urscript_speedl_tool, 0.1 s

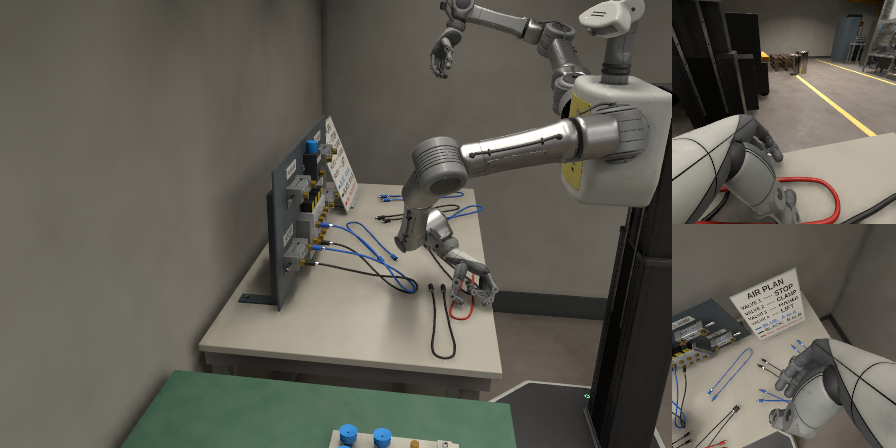R 358 254 2021, 0 66 -75, -51 64 57, 24, tips 15 30 134, 25 71 135, 6 70 135, -11 71 131. L 343 743 1309, -6 83 -56, -99 0 11, 25, tips 15 -22 123, 17 -79 123, 6 -47 80, -11 -44 71. Base. Camera 759, 0 37 93, 100 0 0

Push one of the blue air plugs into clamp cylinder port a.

speedl(in_tool([0.000, 0.000, 0.000, 0.00, 0.00, 0.00]), a=5) # right
rq_move(196) # right
set_thumb([0.000, 0.000, 0.000]) # right
set_index([0.000, 0.000, 0.000]) # right
set_middle([0.000, 0.000, 0.000]) # right
set_ring([0.000, 0.000, 0.000]) # right
speedl(in_tool([0.020, 0.000, -0.041, 0.00, 0.00, 0.00]), a=5) # left
rq_move(193) # left
set_thumb([0.000, 0.000, 0.000]) # left
set_index([0.000, 0.000, 0.000]) # left
set_middle([0.000, 0.000, 0.000]) # left
set_ring([0.000, 0.000, 0.000]) # left
set_base([0.000, 0.000, 0.00])
